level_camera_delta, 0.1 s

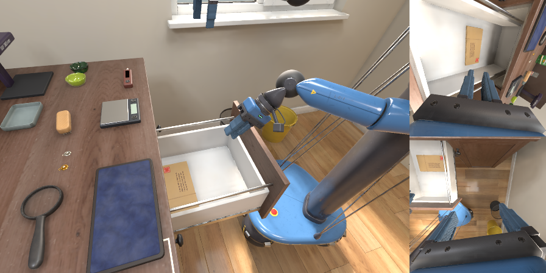R 5 234 798, -6 100 -3, -46 0 89, 94. L 107 460 451, -64 76 -13, -75 -65 -14, 20. Camera 1374, 3 73 68, 100 -4 0

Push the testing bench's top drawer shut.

R500500500 L547482512499503503500
